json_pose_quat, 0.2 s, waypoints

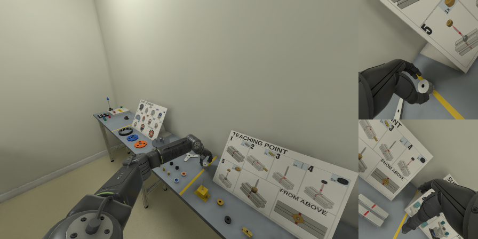R 529 -209 216, 0 0 -100, 100 0 0, 81, tips 13 -11 103, 20 89 104, 5 90 105, -8 33 56, -18 33 50. L 641 328 45, 0 0 -100, -96 30 0, 45, tips 12 -11 104, 20 -68 105, 5 -68 105, -8 -34 56, -18 -33 50. Base. Head 43 24. Camera 122 63 590, 67 62 -41, 68 -73 0
{"right": {"position": [0.529, -0.209, 0.216], "rotation": [0.001, -0.707, -0.707, 0.001], "gripper": 0.081, "thumb": [0.013, -0.011, 0.103], "index": [0.020, 0.089, 0.104], "middle": [0.005, 0.090, 0.105], "ring": [-0.008, 0.033, 0.056], "little": [-0.018, 0.033, 0.050]}, "left": {"position": [0.641, 0.328, 0.045], "rotation": [0.002, 0.594, -0.805, 0.000], "gripper": 0.045, "thumb": [0.012, -0.011, 0.104], "index": [0.020, -0.068, 0.105], "middle": [0.005, -0.068, 0.105], "ring": [-0.008, -0.034, 0.056], "little": [-0.018, -0.033, 0.050]}, "base": [0.000, 0.000, 0.000], "head": [0.749, 0.423]}

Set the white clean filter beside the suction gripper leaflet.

{"right": {"position": [0.528, -0.209, 0.216], "rotation": [0.001, -0.707, -0.707, 0.000], "thumb": [0.013, -0.010, 0.103], "ring": [-0.009, 0.034, 0.056], "little": [-0.018, 0.033, 0.051]}, "left": {"position": [0.642, 0.329, 0.027], "rotation": [0.002, 0.595, -0.804, 0.002], "gripper": 0.044, "index": [0.020, -0.067, 0.105], "little": [-0.018, -0.033, 0.051]}, "head": [0.733, 0.427]}
